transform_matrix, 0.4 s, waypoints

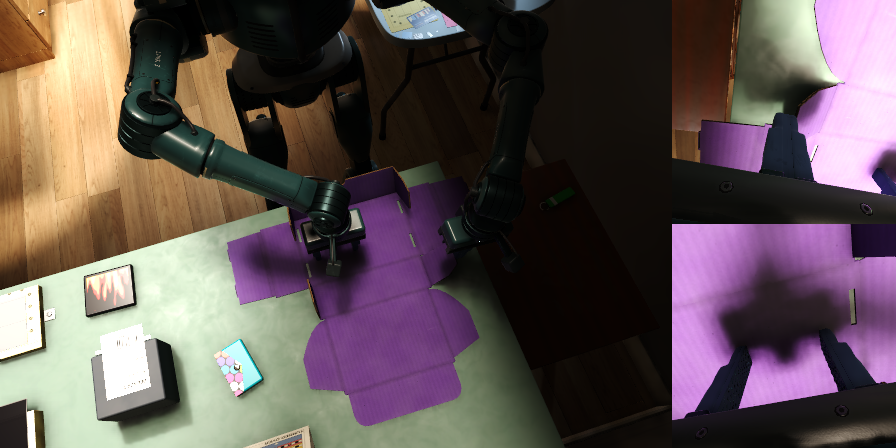R 508 -42 318, 0 0 -100, -2 -100 0, 66. L 597 177 360, 1 -12 -99, 0 -99 12, 0. Base. Camera 854 -88 1259, -39 6 -92, 28 96 -6
right matrix: 1.000 -0.016 0.000 0.508 -0.016 -1.000 -0.001 -0.042 0.000 0.001 -1.000 0.318; gripper: 0.066
left matrix: 1.000 -0.002 0.005 0.597 -0.002 -0.992 -0.123 0.177 0.006 0.123 -0.992 0.360; gripper: 0.000
base: 0.000 0.000 0.000

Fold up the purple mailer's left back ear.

right matrix: 1.000 -0.010 -0.009 0.508 -0.010 -1.000 -0.002 -0.042 -0.009 0.002 -1.000 0.308
left matrix: 1.000 -0.010 -0.006 0.598 -0.011 -0.913 -0.408 0.149 -0.001 0.408 -0.913 0.358; gripper: 0.001
